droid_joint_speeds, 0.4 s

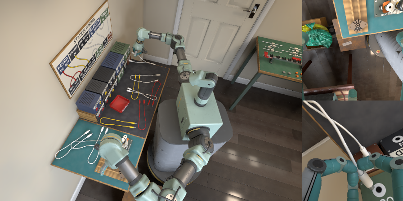R joints 66 93 -65 78 119 -94 5, 361 -701 103, 19 -7 -98, 97 15 18, 1, tips 0 0 132, 12 9 132, -9 6 130. L joints 120 48 -93 97 -118 136 -90, 458 280 310, 0 0 -100, 0 -100 0, 142, tips 0 82 147, 71 -41 147, -71 -41 147. Torso joints 261. Base. Camera 359 513 1190, -8 -56 -83, -100 6 5

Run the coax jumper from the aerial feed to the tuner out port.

[0.01, -0.04, 0.03, 0.00, -0.03, -0.06, 0.06, 0.95, 0.000, 0.000, 0.000, 0.000, 0.000, 0.000, 0.000, 0.000, 0.000, 0.00, 0.00, 0.00, 0.00, 0.00, 0.00, 0.00, 0.00, 0.000, 0.000, 0.000, 0.000, 0.000, 0.000, 0.000, 0.000, 0.000, 0.000, 0.000, 0.000, 0.000]
